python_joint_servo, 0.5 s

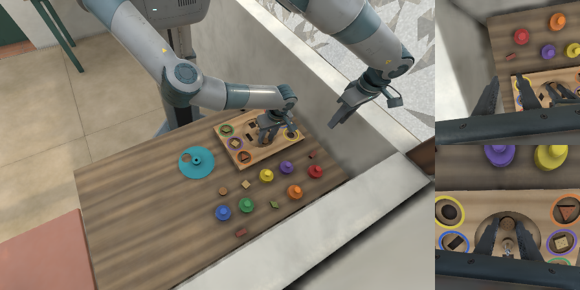R joints 67 -18 -105 61 -106 73 -93, 503 241 38, 0 0 -100, -5 -100 0, 38. L joints 103 -15 124 94 78 59 114, 611 428 212, 0 0 -100, 10 -99 0, 38. Torso joints 892. Base. Camera 855 -150 804, -45 21 -87, 37 93 3
right.servo_j([1.176, -0.319, -1.836, 1.058, -1.850, 1.278, -1.622])
right.gripper.move(0.038)
left.servo_j([1.793, -0.258, 2.163, 1.639, 1.364, 1.028, 1.987])
left.gripper.move(0.038)
torso.move(0.892)
base.move(0.000, 0.000, 0.000)

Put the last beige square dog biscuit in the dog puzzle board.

right.servo_j([1.269, -0.292, -1.785, 1.180, -1.803, 1.350, -1.562])
